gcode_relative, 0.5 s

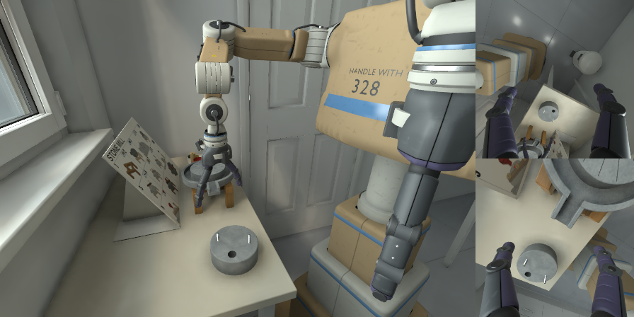R 388 -258 125, 0 0 -100, -98 -21 0, 126, tips 0 -75 146, 0 75 147. L 369 160 297, 0 0 -100, 95 30 0, 126, tips 0 73 146, 0 -72 147. Base. Camera 601 226 469, -45 -79 -42, -86 51 -3

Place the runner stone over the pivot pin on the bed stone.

T1 G91 G1 X18.5 Y95.4 Z-21.1 A0.0 B0.2 C33.1 S126.1
T2 G91 G1 X0.0 Y0.8 Z-0.1
